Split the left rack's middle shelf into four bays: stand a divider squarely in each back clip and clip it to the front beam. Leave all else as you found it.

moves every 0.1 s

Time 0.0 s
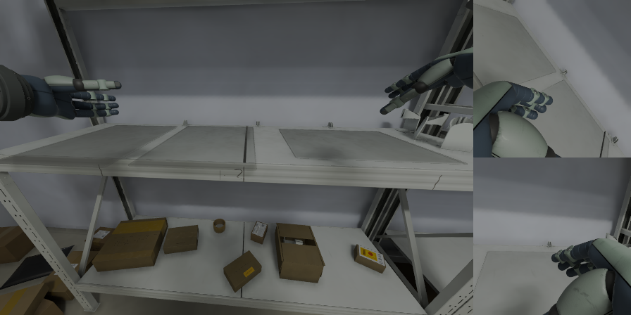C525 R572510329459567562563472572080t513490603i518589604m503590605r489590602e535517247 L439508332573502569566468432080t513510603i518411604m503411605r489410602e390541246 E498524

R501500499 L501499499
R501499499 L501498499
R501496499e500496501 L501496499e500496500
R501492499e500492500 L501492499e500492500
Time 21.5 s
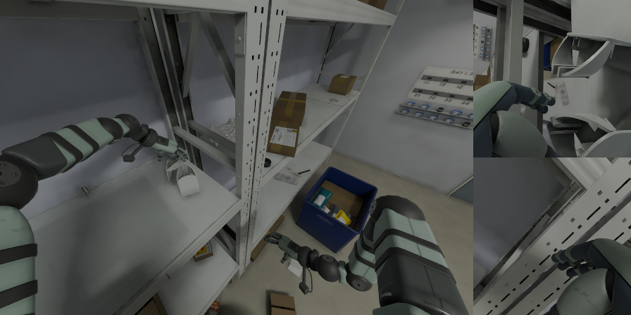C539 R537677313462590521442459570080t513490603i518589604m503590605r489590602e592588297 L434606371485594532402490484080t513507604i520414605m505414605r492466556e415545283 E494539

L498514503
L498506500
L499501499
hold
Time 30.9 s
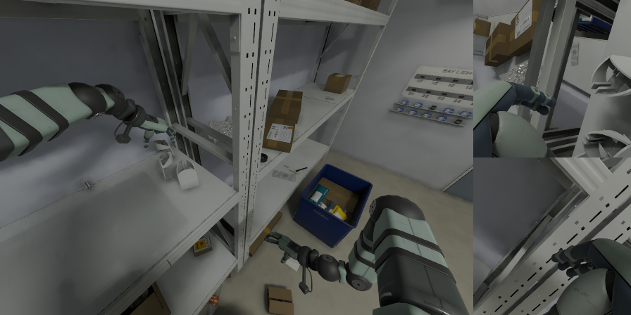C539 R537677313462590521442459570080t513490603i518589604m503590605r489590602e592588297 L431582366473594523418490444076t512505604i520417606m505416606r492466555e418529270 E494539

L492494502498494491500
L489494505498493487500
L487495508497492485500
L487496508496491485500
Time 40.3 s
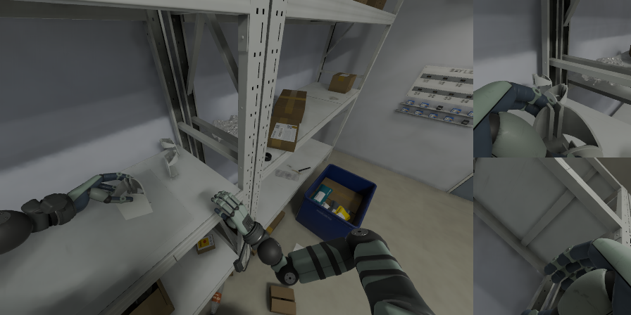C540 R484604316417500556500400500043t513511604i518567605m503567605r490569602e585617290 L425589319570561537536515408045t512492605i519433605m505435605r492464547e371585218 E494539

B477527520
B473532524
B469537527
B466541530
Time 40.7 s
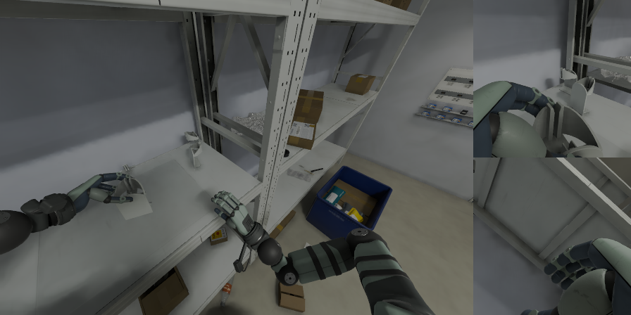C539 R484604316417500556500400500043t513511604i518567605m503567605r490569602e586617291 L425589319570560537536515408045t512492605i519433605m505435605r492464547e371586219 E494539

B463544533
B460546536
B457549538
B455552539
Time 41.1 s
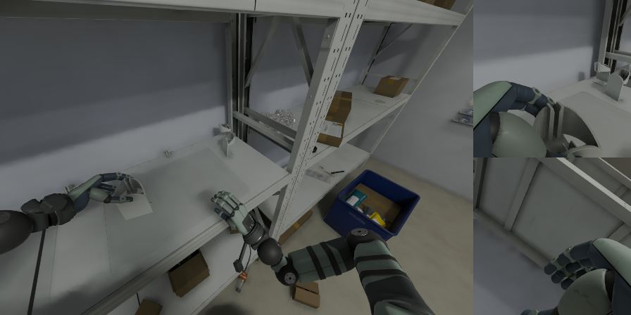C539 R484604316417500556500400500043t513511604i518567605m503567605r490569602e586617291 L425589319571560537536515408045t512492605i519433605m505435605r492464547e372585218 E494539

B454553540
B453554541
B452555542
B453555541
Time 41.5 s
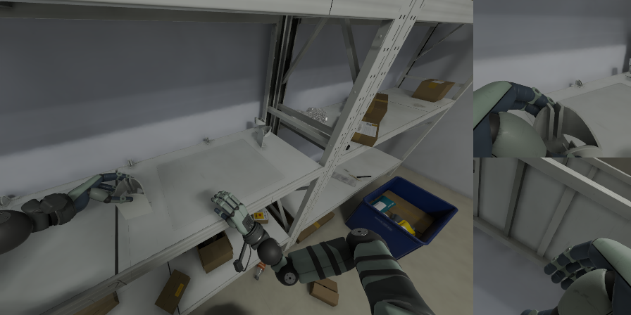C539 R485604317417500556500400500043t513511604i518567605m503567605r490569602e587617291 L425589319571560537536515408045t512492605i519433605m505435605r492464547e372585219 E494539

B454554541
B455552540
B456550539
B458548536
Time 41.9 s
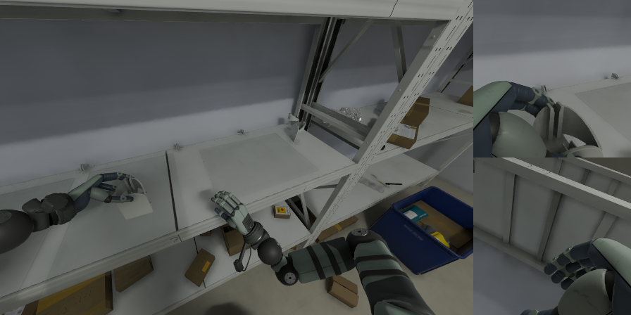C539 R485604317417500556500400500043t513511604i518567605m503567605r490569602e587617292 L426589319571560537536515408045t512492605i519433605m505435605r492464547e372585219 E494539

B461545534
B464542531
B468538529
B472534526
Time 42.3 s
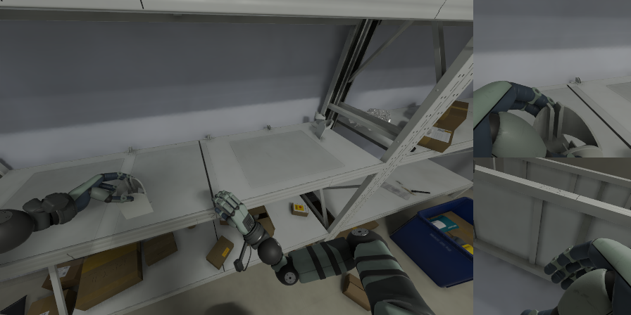C539 R485604317417500556500400500043t513511604i518567605m503567605r490569602e587617292 L426589320571560537536515408045t512492605i519433605m505435605r492464547e373585220 E494539

B475530522
B479525518
B484519514
B489513510
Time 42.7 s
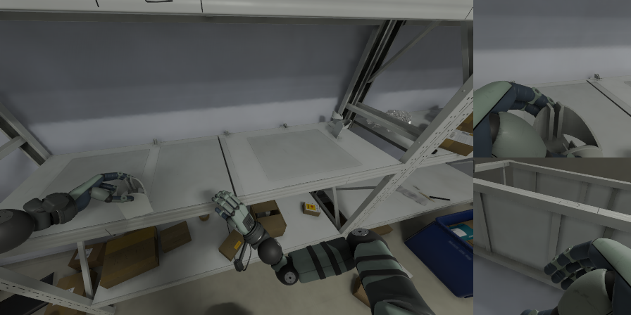C539 R485604317417500556500400500043t513511604i518567605m503567605r490569602e588617292 L426589320571560537536515408045t512492605i519433605m505435605r492464547e373585221 E494539

B494508506
hold
hold
hold
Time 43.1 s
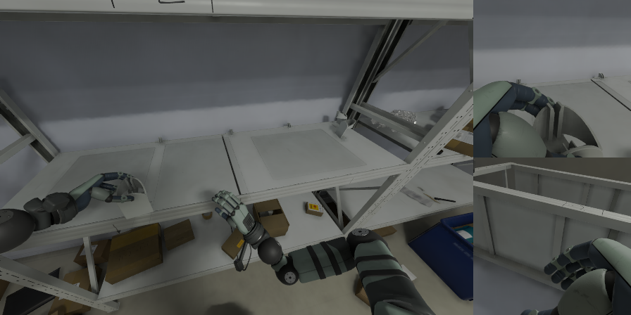C539 R485604317418500557500400500043t513511604i518567605m503567605r490569602e587617292 L426589320571560537536515408045t512492605i519433605m505435605r492464547e372585220 E494539

hold
hold
hold
hold
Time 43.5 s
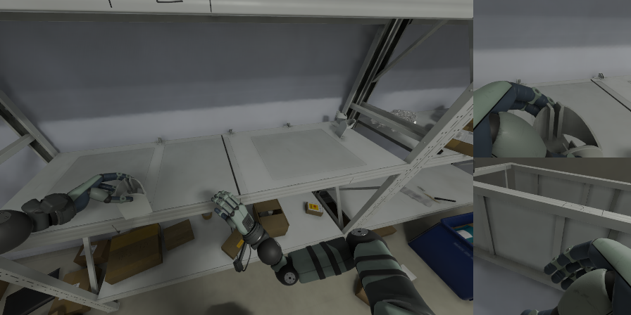C539 R485604317417500556500400500043t513511604i518567605m503567605r490569602e586617292 L425589319571560537536515408045t512492605i519433605m505435605r492464547e372585220 E494539

hold
R507504502 L491501489501504502500
R510507503 L479504478502509505500
R508508499 L473509468503513506500
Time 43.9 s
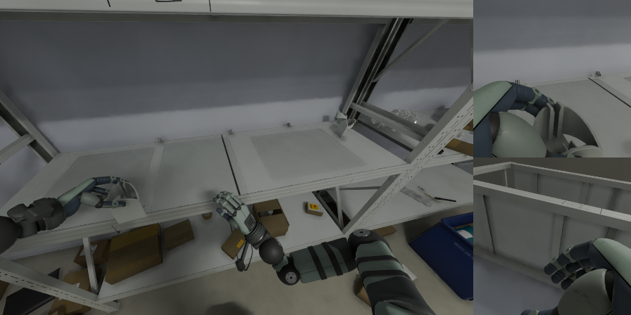C539 R486605318417500556500400500043t513511604i518567605m503567605r490569602e587617291 L421590315571562534529518406045t512492605i519433605m505435605r492464547e372591215 E494539

R506508496 L474515463504515506500
R509510500 L482523461505515506500
R514512507 L493530463506513505500
R518512510 L505535466507511504500
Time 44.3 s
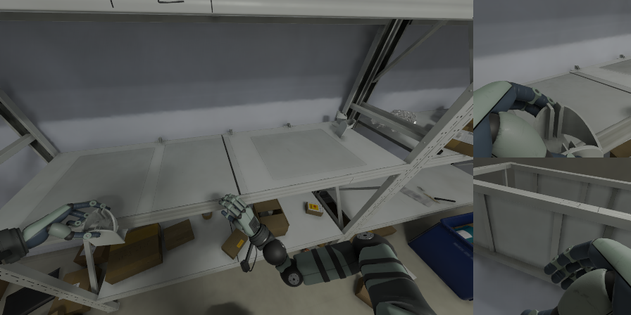C539 R490610319417500556500400500043t513511604i518567605m503567605r490569602e590617289 L413600299572565524508527404045t512492605i519433605m505435605r492464547e379604203 E494539

R519511511 L512538470507510503500
R518511510500501500500e509503491 L517540474506508503500
R517511510e510505488 L520542478506507503500
R517510511e508504490 L523542482506506503500
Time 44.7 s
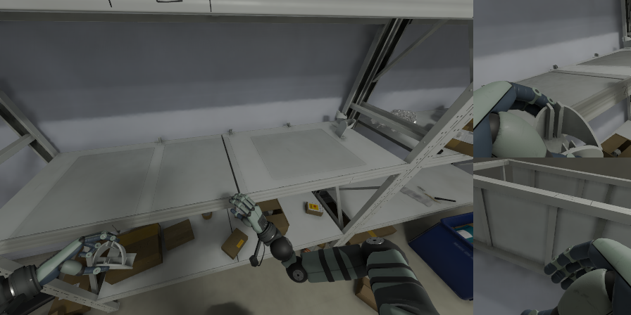C539 R497615324418500557500400500043t513511604i518567605m503567605r490569602e594618285 L419617288572566521494536407045t512492605i519433605m505435605r492464547e389615191 E494539

R517510511 L525542487506505504500e521510480
R517511511 L527543491506504505500e513497481
R517510511 L527543495506503505500e503486484
R517510511e504504493 L526544498506502506500e494483493
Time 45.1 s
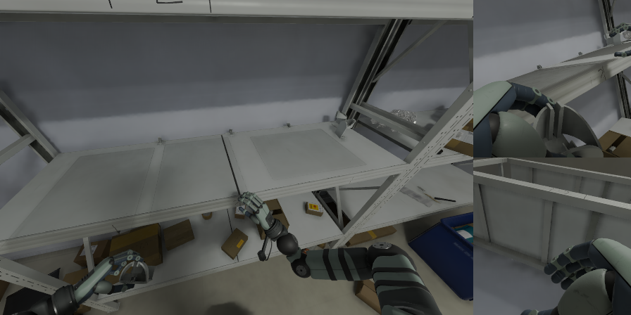C539 R504620329418500557500400500043t513511604i518567605m503567605r490569602e596618283 L430636284569568523486544411045t512492605i519433605m505435605r492464547e395615183 E494539

R517510511e504506491 L525544502505502508500e491491504
R517510511e502505493 L524543507505502510500e494507513
R516510511e501505495 L522543513505502512500e498520518
R516510511e500507494 L519542518504502513500e499525524
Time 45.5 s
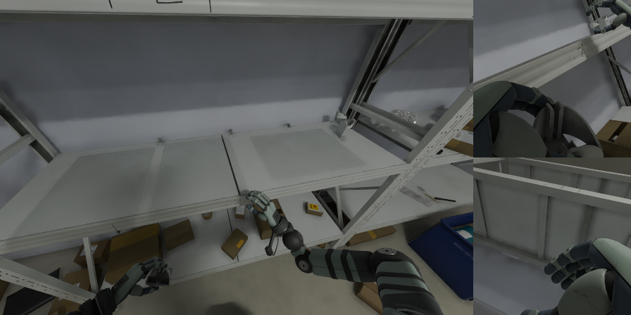C539 R511624334418500557500400500043t513511604i518567605m503567605r490569602e598620280 L440656287560575527477548415045t512492605i519433605m505435605r492464547e393617188 E494539

R517510511e500508493 L517540523503502515500e501527528
R517510511e498507494 L513536527502502516500e502527532
R516510511 L509532529502503517500e503526534
R513508509500500501500 L505525525501503515500
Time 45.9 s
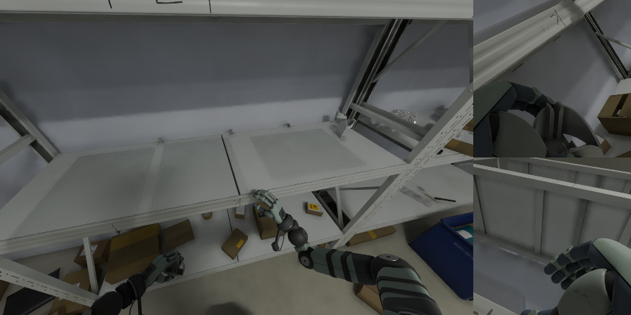C539 R518629339418500557499400500044t513511604i518567605m503567605r490569602e597623277 L445673298542586528463544418045t512492605i519433605m505435605r492464547e394628201 E494539

R510506506 L502518520501502511500
R506503502 L501509510501501506500
L501502502
hold
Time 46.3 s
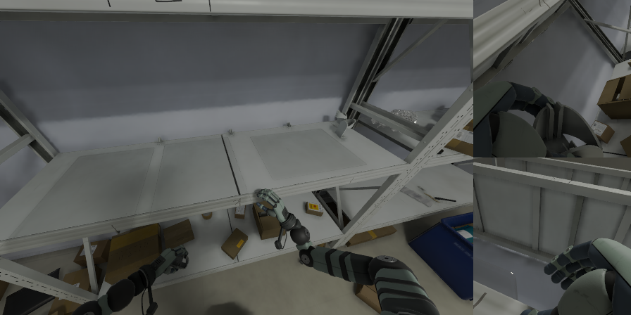C539 R521631341418500557500400500044t513511604i518567605m503567605r490569602e597624277 L445678304533590528457541420045t512492605i519433605m505435605r492464547e394632207 E494539

hold
hold
Lt503464489i500517497m500517495
R500499500 L500500500
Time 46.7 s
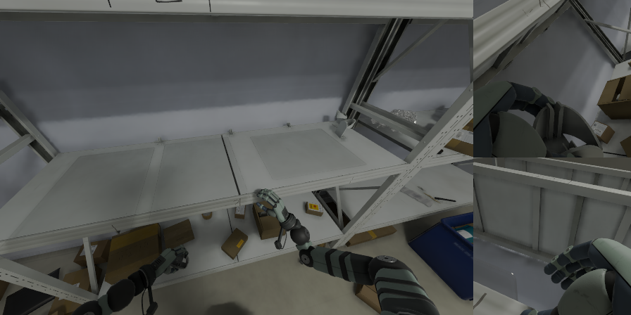C539 R521631341418500557500400500044t513511604i518567605m503567605r490569602e596624277 L445678304533590528457541420045t512492605i520433605m505435605r492464547e394632207 E494539

R499499501
L499500499
hold
hold
hold
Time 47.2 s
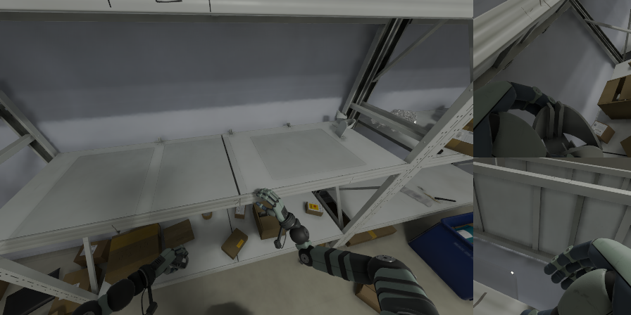C539 R521631342418500557500400500044t513511604i518567605m503567605r490569602e596624277 L445678304533590528457541420045t512492604i521433605m505435605r492464547e394632207 E494539

R489499498t500503500i500497500m500496500r500496500
R478499498t500505500i500495500m500495500r500495500e491505504
R472499499i500495500m500495500r500495500e488506505
R473499499500500499500t500504500i500495500m500495500r500495500
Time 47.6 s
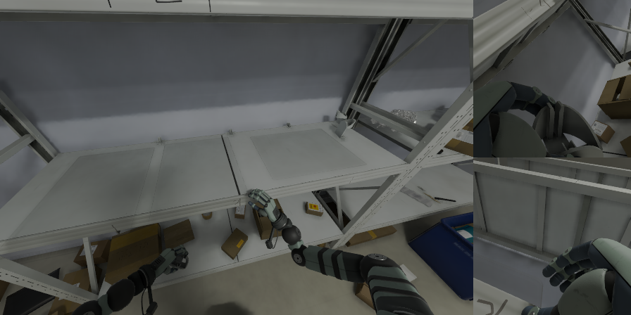C539 R512631342418500557500400500035t513515605i518563605m503562605r490564602e593626279 L445678304533590528457541420045t512492604i521433605m505435605r492464547e394632207 E494539

R478498499t500504500i500495500m500495500r500495500
R485499499t500504500i500495500m500495500r500495500 L501499499
R493500498t499504500i500495500m500495500r500495500
Rt499504500i500495500m500495500r500495500 Lt505464490i498517497
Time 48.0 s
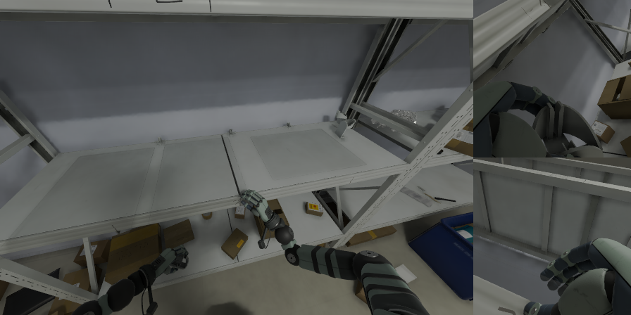C539 R506630341418500557500400500024t513519605i518557605m504556605r490557602e590627281 L445678304533590528457541420045t512492604i521433605m505435605r492464547e394632207 E494539

R501499499t500504500i500495500m500495500r500495500
Rt500505500i500495500m500495500r500495500
Rt500505500i500495500m500495500r500495500
Rt500505500i500495500m500495500r500495500
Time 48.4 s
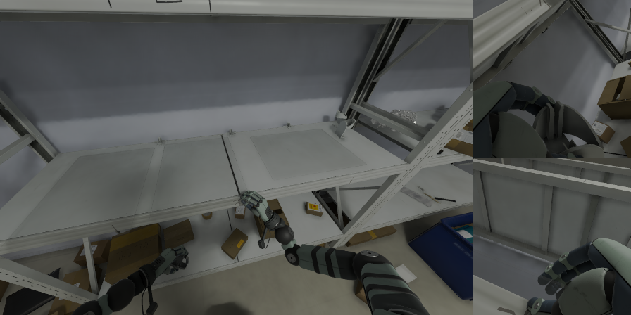C539 R506630341418500557500400500013t513525605i518551605m504550605r490551602e590627281 L445678304533590528457541420045t513492604i520433605m505435605r492464547e394632207 E494539

Rt500505500i500495500m500495500r500495500
Rt500505500i500494500m500494500r500494500
Rt500505500i500494500m500494500r500494500
Rt500502500m500497500r500494500
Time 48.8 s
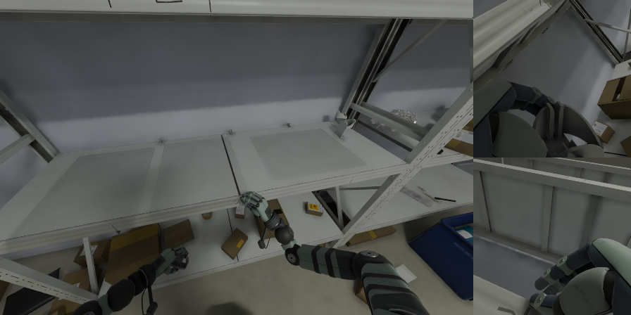C539 R506631341418501557500400500002t513529605i518544606m503544606r490545603e590627281 L445678304533590528457541420045t513492604i520433605m505435605r492464547e394632207 E494539

Rt501509497i500496498m500499499r500495500
Rt502521491i499490494m500496496
Rt504531483i499484491m501492495r501494497
Rt504531482i499484491m501492495r501493496
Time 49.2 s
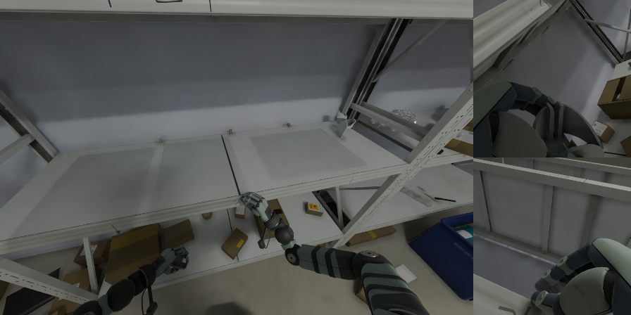C539 R506631341418501557499400500000t513532604i517542604m504543604r489543603e590627281 L445678304533590528457541420045t513492604i520433605m505435605r492464547e395632207 E494539

R501498498t504531482i499483491m500491495
Rt504531483
R501498498
Ri499484492m503493496
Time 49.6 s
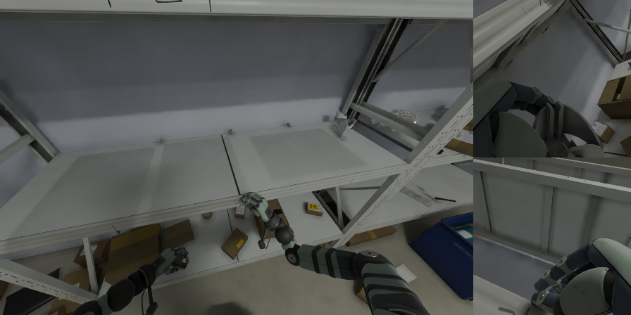C539 R506630341418501557499400500000t512531604i517542604m501542604r489542602e590627281 L445678304533590528457541420045t513492604i520433605m505435605r492464547e394632207 E494539

hold
hold
R503498491
R505498482
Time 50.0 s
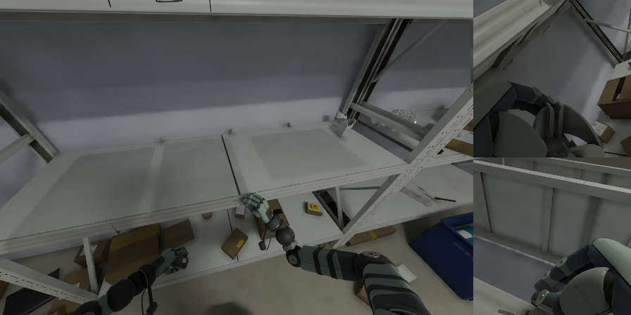C539 R507630339418501557499400500000t513531604i517542604m505542604r489542602e591626280 L445678304533590528457541420045t513492604i520433605m505435605r492464547e395632207 E494539

R507499471
R509499464
R510499461
R510499462e517497483
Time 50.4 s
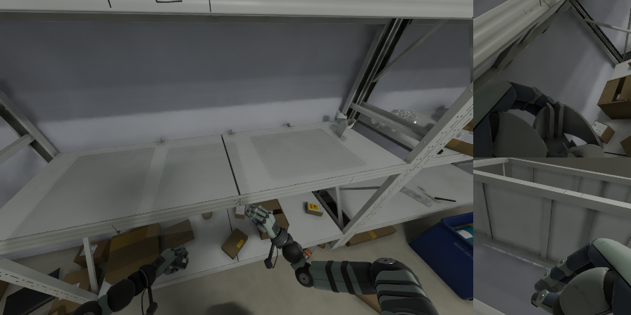C539 R510630324418501557499400500000t513531604i517542604m505542604r489542602e597624276 L445678304533590528457541420045t513492604i520433605m505435605r492464547e394632207 E494539

R509499462
R509498462m499493497r502493497e515498481
R509498462e515499478
R509499462
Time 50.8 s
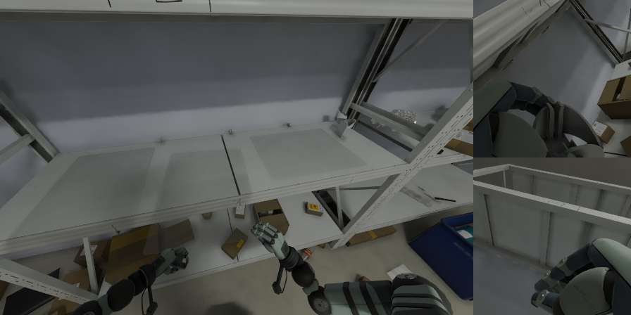C539 R514630308418501558499400500000t512531604i517541604m503542604r489542602e604623267 L445678304533590528457541420045t513492604i520433605m505435605r492464547e394632207 E494539

R507499469
R505499478
R502499489
R501499496
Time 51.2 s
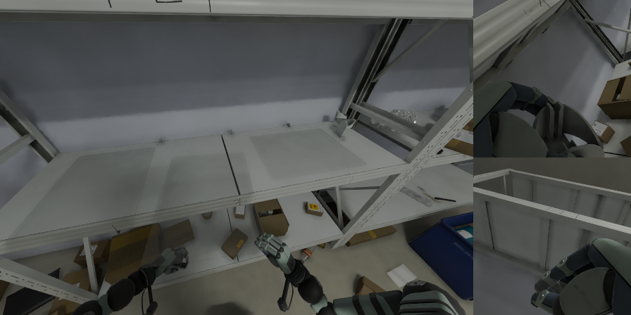C539 R516630301418500558499400500000t512531604i517541604m502542604r489541602e607622263 L445678304533590528457541420045t513492604i520433605m505435605r492464547e394632208 E494539

hold
Lt502464490
hold
hold
R499500498
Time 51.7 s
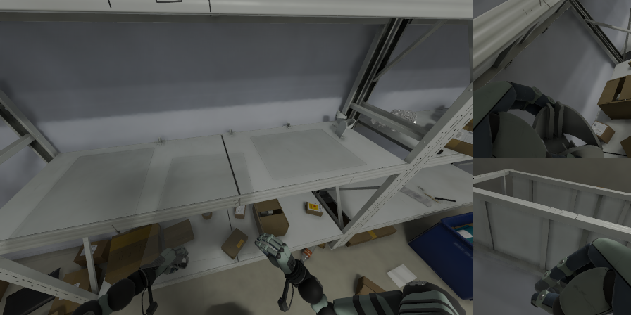C539 R516630301418500558499400500000t512531604i517541604m502542604r489541602e607622263 L445678304533590528457541420045t512492604i520433605m505435605r492464547e394632208 E494539

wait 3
Rt502518493i500492496m501497498r501496498
Rt499500500i500499500m500499500r500499500
Rt500499500i500501500m500501500r500501500
hold
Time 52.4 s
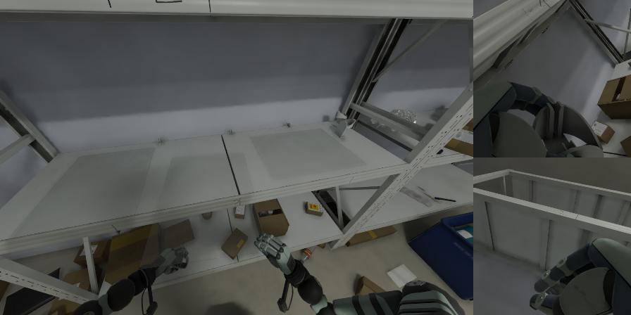C539 R516630301418500557500400500001t512528605i517542605m502542605r489542602e607623263 L445678304533590528457541420045t512492604i520433605m505435605r492464547e394632208 E494539

Ri500501500m500502500r500502500
Rt500500499i500502500r500502500
Rt500497499i500505500m499505500r500505500
Rt500493499i500510500m500511500r500510500
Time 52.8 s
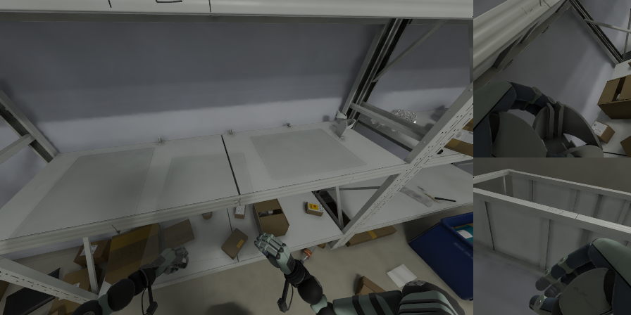C539 R516630301418500557500400500007t512526604i517546605m502546604r489546602e607623263 L445678304533590528457541420045t512492604i520433605m505435605r492464547e394632208 E494539

Rt501491500i500512500m500512500r500513500
Rt501495501i500509501m501509501
Rt500500501m501504501
hold
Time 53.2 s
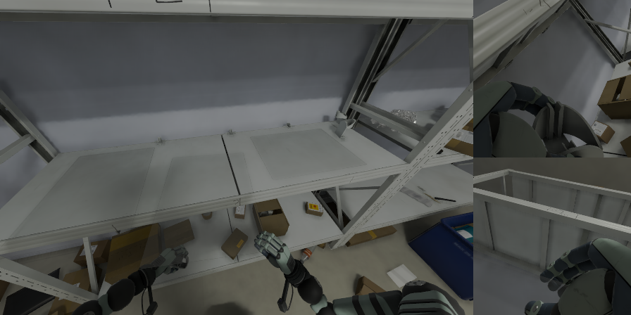C539 R516630301418500557500400500023t513521605i517556605m503557605r489557602e607623263 L445678304533590528457541420045t512492604i520433605m505435605r492464547e394632208 E494539

Lt504464490m499518494
hold
hold
R499499511
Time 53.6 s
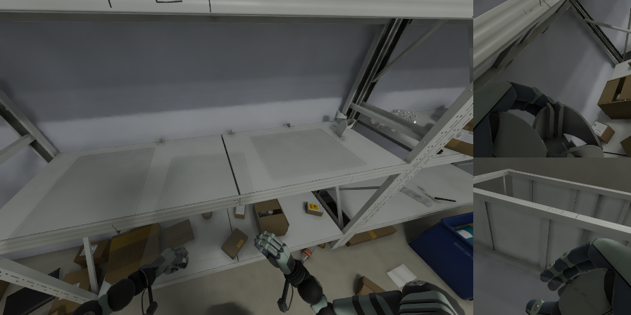C539 R516630301418500557500400500022t512522605i517556606m503557605r489558602e607623263 L445678304533590528457541420045t512492604i520433605m505435605r492464547e394632208 E494539

R497499524500502500500
R495500533500503500500
R494500537500503500500
R495499538501503500500e487506512
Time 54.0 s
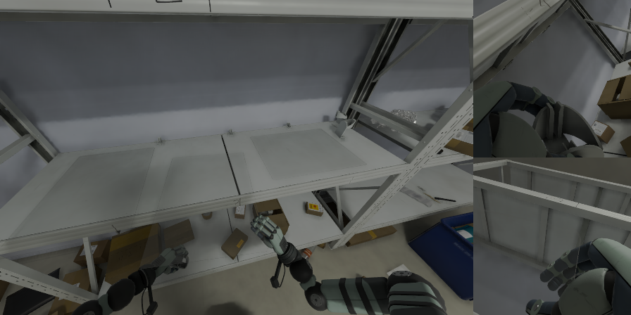C539 R513630317420500560500400500022t512522605i517556606m503557605r489558602e603624268 L445678304533590528457541420045t512492604i520433605m505435605r492464547e394632208 E494539

R495499538500504500500e486507511
R495499538500504500500e485506513
R495499537500504500500e484506514
R496500532500503500500e486505512
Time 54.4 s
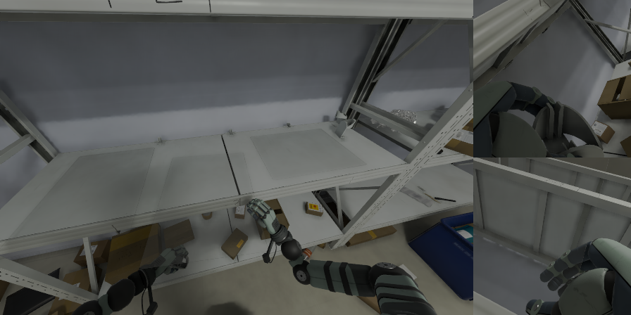C539 R511630333423500564500400500022t512522605i517556606m503557605r489558602e596627274 L445678304533590528457541420045t512492604i520433605m505435605r492464547e394632207 E494539

R497500524500502500500e488503509
R499499513e493502505
hold
hold
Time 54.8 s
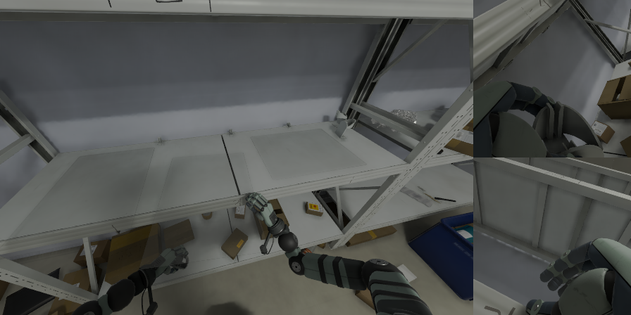C539 R511630338424500565500400500022t512522605i517556606m503557605r489558602e593628276 L445678304533590528457541420045t512492604i520433605m505435605r492464547e394632207 E494539

hold
Rt500503500i501497500m500498500r500498500
Rt500506500i501494500m500495500r500494500
Rt500506500i500494500m500495500
Rt500506500i500494500m500495500r500494500
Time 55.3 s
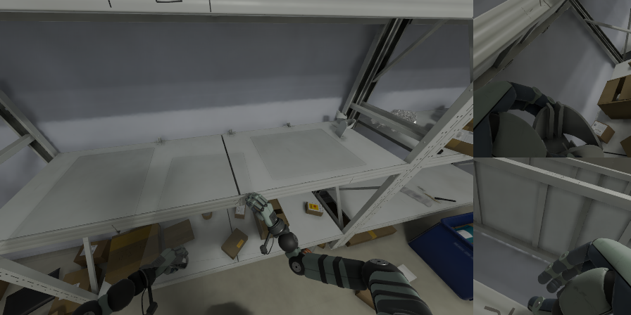C539 R511630338424500565500400500013t512527605i518552606m503553605r489553602e593628276 L445678304533590528457541420045t512492604i520433605m505435605r492464547e394632207 E494539

Rt500505500i500494500m500494500r500494500
Rt500500499i500494500m500494500r500494500
Ri500493500m500494500r500494500
Rt500500499m500494499r501494500
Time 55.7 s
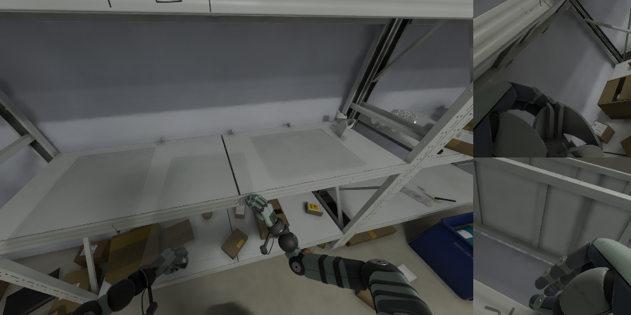C539 R511630338424500565500400500005t512528604i518545606m503546606r489546603e593628276 L445678304533590528457541420045t512492604i520433605m505435605r492464547e394632207 E494539

Rt501506499i500497499m500499499r501494500
Rt502518495i499492496m500498498
Rt504529487i498486492m501495496
Rt505533482i498483490m501493496r501493496
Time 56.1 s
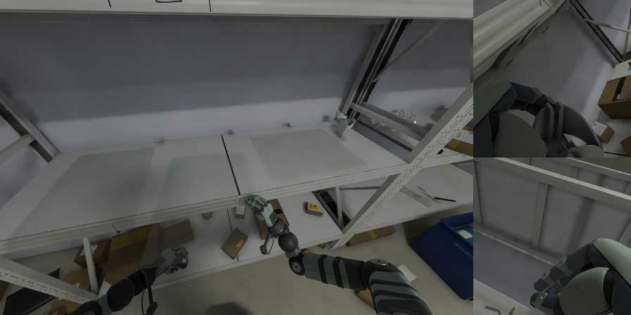C539 R511630338424500565500400500000t513531604i518542605m503543604r490542603e593628276 L445678304533590528457541420045t512492604i520433605m505435605r492464547e394632207 E494539

Rr501492496
Rt504532483i497483491
hold
hold
R501498499t504532482
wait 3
R500489499501501497500
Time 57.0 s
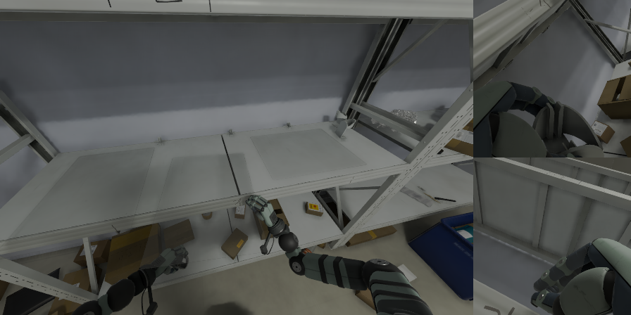C539 R511630338424500565500400500000t513531604i518541605m504542603r489542603e594628276 L445678304533590528457541420045t512492604i520433605m505435605r492464547e394632207 E494539

R500479499501501494500
R499468499501501491500
R497459500501502488500r502492496
R495455499502502486500
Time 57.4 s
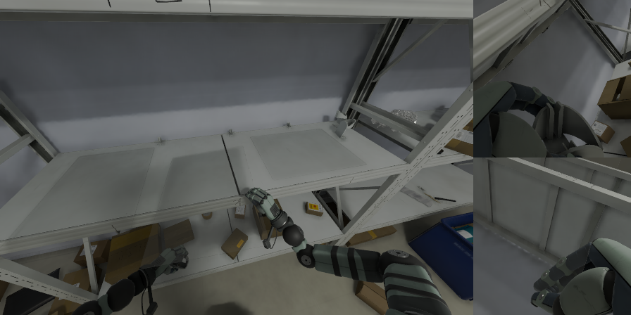C539 R510618339426509567486401498000t513531604i518541605m504542604r489542603e602616278 L445678304533590528457541420045t512492604i520433605m505435605r492464547e394632207 E494539

R493456499502501486500
R491456499503501486500e515469500
R489456499503501486500
R487457498503501486500
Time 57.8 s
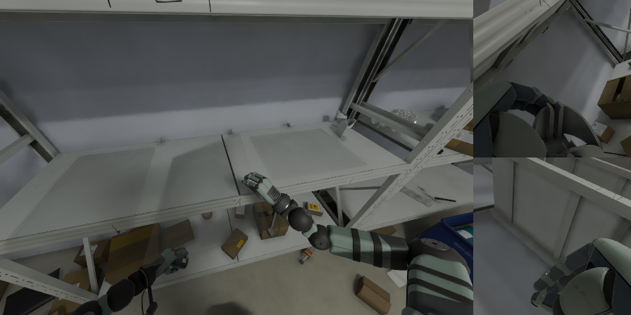C539 R506600339431522569465406495000t513531604i518541605m504542604r489542603e609601279 L445678304533590528457541420045t512492604i520433605m505435605r492464547e394632207 E494539

R485458498503501486500
R483460498503501486500
R481460498503501486500r502491495
R478461497503500486500
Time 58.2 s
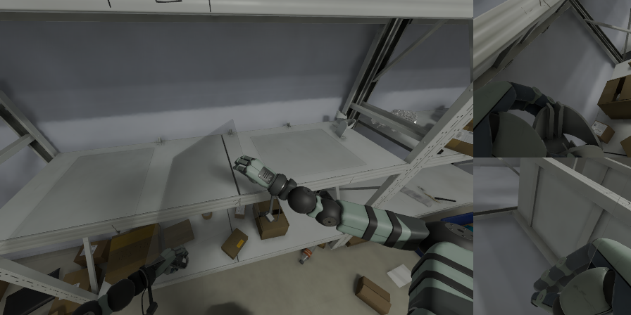C539 R498584338438534570446417492000t513531604i518541605m504542604r489542603e608588283 L445678304533590528457541420045t512492604i520433605m505435605r492464547e394632207 E494539

R477462497503500486500
R475463497504501486500e480468520
R473464496504501486500e476465520
R471466495504501486500
